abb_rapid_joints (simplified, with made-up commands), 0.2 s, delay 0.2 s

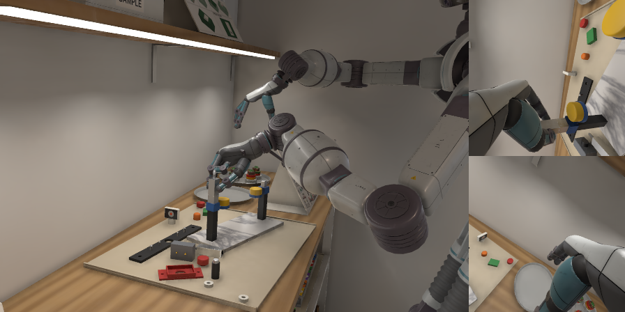R joints 98 45 -86 113 53 -79 71, 702 -104 1129, 0 0 -100, 100 0 0, 119, tips 21 -14 152, 30 130 154, 6 130 155. L joints 41 40 -37 116 -6 -85 4, 704 313 1004, 27 71 -65, -95 32 -5, 6, tips 22 -39 153, 24 -76 155, 9 -55 79. Torso joints 544. Base. Camera 303 1468 1327, 28 -94 -19, -95 -30 5
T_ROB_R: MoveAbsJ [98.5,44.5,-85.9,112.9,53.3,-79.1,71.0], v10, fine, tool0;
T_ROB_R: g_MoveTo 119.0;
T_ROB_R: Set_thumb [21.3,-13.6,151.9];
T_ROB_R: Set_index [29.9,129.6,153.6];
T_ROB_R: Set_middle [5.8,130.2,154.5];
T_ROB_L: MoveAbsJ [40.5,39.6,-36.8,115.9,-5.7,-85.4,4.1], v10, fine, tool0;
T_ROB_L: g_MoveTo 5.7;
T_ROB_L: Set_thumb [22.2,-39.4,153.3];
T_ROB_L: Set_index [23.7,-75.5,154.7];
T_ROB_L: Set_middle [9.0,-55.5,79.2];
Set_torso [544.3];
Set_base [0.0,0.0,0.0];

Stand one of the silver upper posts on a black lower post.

T_ROB_R: g_MoveTo 87.1;
T_ROB_R: Set_thumb [21.2,-13.5,151.9];
T_ROB_R: Set_index [22.0,129.4,152.5];
T_ROB_R: Set_middle [8.2,56.5,103.4];
T_ROB_L: g_MoveTo 0.0;
T_ROB_L: Set_thumb [25.6,-59.5,147.2];
T_ROB_L: Set_index [26.9,-55.7,147.8];
T_ROB_L: Set_middle [8.9,-55.0,79.4];
Set_base [-0.1,0.0,0.0];
